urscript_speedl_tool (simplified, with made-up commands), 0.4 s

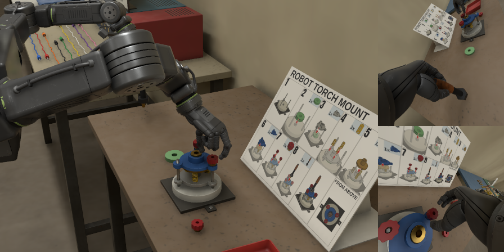R 44 576 982, 0 100 0, 88 0 -47, 41, tips 13 12 105, 20 66 106, 6 66 106, -9 34 55, -18 33 50. L -161 526 1408, 0 100 0, -90 0 43, 15, tips 12 -24 105, 18 -53 106, 3 -50 106, -10 -45 102, -23 -46 92. Base. Camera 715, -1 46 89, 100 2 0

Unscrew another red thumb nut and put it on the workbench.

right: speedl(in_tool([0.001, -0.001, 0.038, 0.00, 0.00, 0.00]), a=5)
right: rq_move(124)
right: set_thumb([0.000, 0.000, 0.000])
right: set_index([0.000, 0.000, 0.000])
right: set_middle([0.000, 0.000, 0.000])
right: set_ring([0.000, 0.000, 0.000])
right: set_little([0.000, 0.000, 0.000])
left: speedl(in_tool([0.001, 0.000, -0.001, 0.00, 0.00, 0.00]), a=5)
left: rq_move(255)
left: set_thumb([0.000, 0.000, 0.000])
left: set_index([0.000, 0.000, 0.000])
left: set_middle([0.000, 0.000, 0.000])
left: set_ring([0.000, 0.000, 0.000])
left: set_little([0.000, 0.000, 0.000])
set_base([0.000, 0.000, 0.000])
